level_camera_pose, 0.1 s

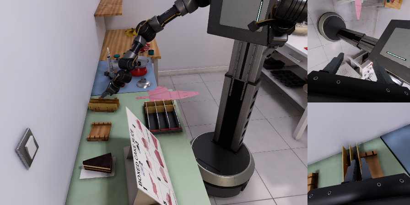R -351 765 1148, -73 68 7, 9 -1 100, 14. L 403 284 754, 15 71 69, 15 -70 69, 80. Base. Camera 851, -2 59 81, 100 3 0
R412691537427568507509499600014 L601571439515571569515430569080 B500500500

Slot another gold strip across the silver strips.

R412695537
